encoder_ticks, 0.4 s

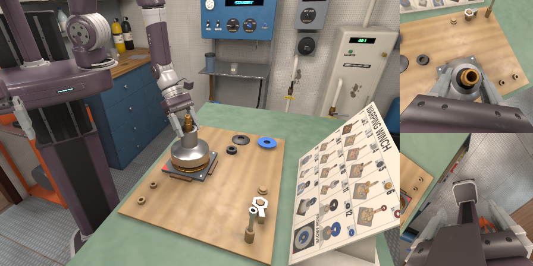R joints -23 16 10 125 0 29 23, 344 -67 292, 0 0 -100, 0 -100 0, 94. L joints 53 7 73 98 134 34 3, 325 390 154, 57 9 -82, 16 -99 1, 59. Torso joints 914. Base. Camera 910 112 548, -74 41 -53, 50 87 -3
1786,2233,2164,3467,2048,2376,2310,94,2648,2132,2880,3159,3574,2434,2079,59,914,0,0,2048

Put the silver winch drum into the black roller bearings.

1785,2234,2164,3466,2048,2377,2311,94,2655,2135,2879,3159,3562,2440,2078,74,914,0,0,2048
